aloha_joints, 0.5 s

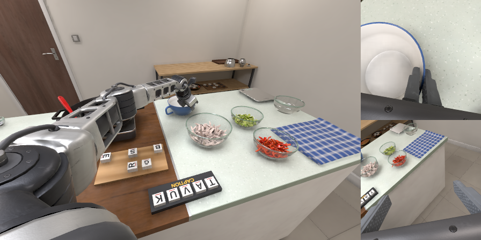R joints 1 76 70 142 -67 93 33, 277 -279 347, 75 33 -57, 38 -92 -4, 110. L joints 77 49 -77 46 -101 51 -13, 660 493 57, 58 9 -81, -11 -98 -18, 7. Torso joints 436. Base. Head 43 33. Camera 106 61 430, 61 57 -54, 68 -73 0
[1.347, 0.857, -1.344, 0.796, -1.770, 0.891, -0.225, 0.06, 0.012, 1.333, 1.222, 2.484, -1.171, 1.630, 0.573, 1.00, 0.436, 0.000, 0.000, 0.000, 0.748, 0.575]

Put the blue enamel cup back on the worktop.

[1.353, 0.848, -1.349, 0.784, -1.777, 0.898, -0.229, 0.22, 0.012, 1.333, 1.223, 2.484, -1.171, 1.631, 0.573, 1.00, 0.436, 0.000, 0.000, 0.000, 0.747, 0.575]
